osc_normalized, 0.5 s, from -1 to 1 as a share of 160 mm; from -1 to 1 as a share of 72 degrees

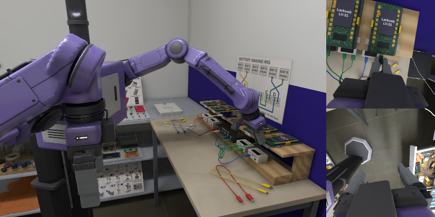R 277 -361 315, 0 0 -100, 42 -91 0, 94. L 692 221 161, 40 20 -90, 45 -89 0, 12. Base. Camera 479 -655 556, -22 93 -30, 97 22 -1

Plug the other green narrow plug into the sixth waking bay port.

[0.000, 0.000, 0.000, 0.000, 0.000, 0.000, -1.00, 0.037, 0.017, 0.002, 0.000, 0.000, 0.000, 1.00, 0.000, 0.000, 0.000]
